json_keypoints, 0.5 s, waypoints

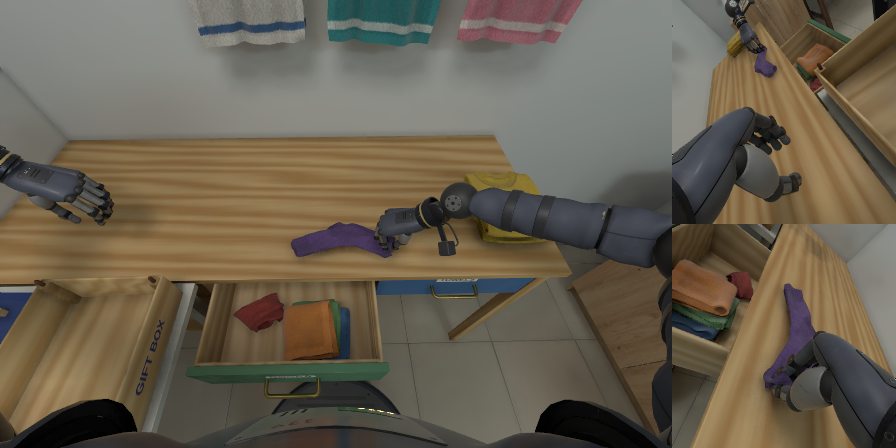R 484 -131 797, 0 4 -100, 19 98 4, 0, tips 15 36 125, 20 50 125, 5 49 124, -13 47 121, -28 49 110. L 477 535 929, 0 -1 -100, -1 100 -1, 40, tips 15 -19 124, 21 -74 125, 4 -74 125, -12 -75 122, -27 -77 109. Base. Head 0 54. Camera 122 0 1404, 58 0 -81, 0 -100 0
{"right": {"points": [483.8, -135.8, 916.6, 482.4, -140.7, 796.3, 486.2, -121.1, 797.1], "thumb": [14.5, 36.4, 125.0], "index": [20.0, 49.9, 125.4], "middle": [4.8, 48.7, 124.0], "ring": [-12.6, 47.4, 121.2], "little": [-27.9, 49.5, 109.6]}, "left": {"points": [476.8, 535.7, 1048.6, 476.4, 564.9, 928.4, 477.3, 505.1, 928.8], "thumb": [15.1, -19.3, 124.2], "index": [21.2, -73.9, 125.2], "middle": [4.1, -74.2, 125.1], "ring": [-12.3, -74.8, 121.9], "little": [-27.4, -77.0, 109.4]}, "base": [0.0, 0.0, 0.000], "head": [0.001, 0.949]}

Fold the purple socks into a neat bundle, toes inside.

{"right": {"points": [485.6, -126.4, 937.0, 484.1, -133.9, 816.8, 487.7, -114.2, 817.2], "thumb": [19.1, 69.7, 109.3], "index": [19.3, 31.2, 116.9], "middle": [4.9, 42.9, 120.7], "ring": [-12.6, 47.3, 121.2], "little": [-27.8, 49.4, 109.6]}, "left": {"points": [477.3, 535.8, 1048.5, 476.8, 565.1, 928.4, 477.7, 505.1, 928.7], "thumb": [15.3, -19.7, 124.3], "index": [21.2, -74.2, 124.9], "middle": [4.1, -74.1, 125.2], "ring": [-12.4, -74.6, 121.9], "little": [-27.3, -76.5, 109.4]}}
